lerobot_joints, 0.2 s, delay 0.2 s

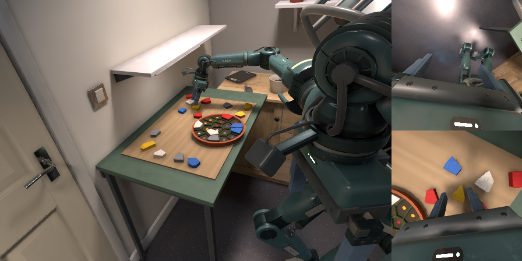R joints 103 90 -106 72 -80 69 -28, 419 -639 65, 34 5 -94, 15 -99 0, 47. L joints 162 65 -116 113 133 -115 51, 284 306 347, 0 0 -100, 0 -100 0, 110. Torso joints 255. Base. Camera 423 489 626, 1 -83 -55, -99 6 -10
{"right_j1.pos": 102.5, "right_j2.pos": 90.0, "right_j3.pos": -105.9, "right_j4.pos": 72.2, "right_j5.pos": -79.6, "right_j6.pos": 69.1, "right_j7.pos": -28.3, "right_grip.pos": 43, "left_j1.pos": 161.6, "left_j2.pos": 65.1, "left_j3.pos": -116.2, "left_j4.pos": 112.9, "left_j5.pos": 132.8, "left_j6.pos": -115.3, "left_j7.pos": 50.8, "left_grip.pos": 100, "t1.pos": 255.1, "forward.pos": 0.0, "left.pos": 0.0, "turn_left.pos": 0.0}

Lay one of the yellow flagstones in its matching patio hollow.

{"right_j1.pos": 99.2, "right_j2.pos": 89.4, "right_j3.pos": -107.8, "right_j4.pos": 71.7, "right_j5.pos": -77.4, "right_j6.pos": 64.3, "right_j7.pos": -29.5, "right_grip.pos": 43, "left_j1.pos": 161.6, "left_j2.pos": 65.1, "left_j3.pos": -116.2, "left_j4.pos": 112.9, "left_j5.pos": 132.8, "left_j6.pos": -115.3, "left_j7.pos": 50.8, "left_grip.pos": 100, "t1.pos": 255.1, "forward.pos": 0.0, "left.pos": 0.0, "turn_left.pos": 0.0}
